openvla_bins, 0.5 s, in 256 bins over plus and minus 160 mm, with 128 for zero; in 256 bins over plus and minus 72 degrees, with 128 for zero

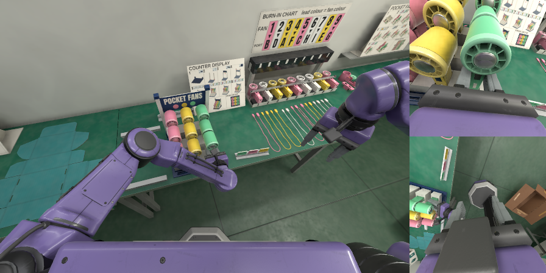R 330 35 453, 0 59 81, 71 57 -41, 64. L 27 55 761, -24 -54 81, 97 -21 15, 30. Base. Head 0 54. Camera 761, 0 -58 -81

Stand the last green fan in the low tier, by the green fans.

128 128 128 128 128 128 173 128 139 144 128 128 128 54 128 128 128 128 128
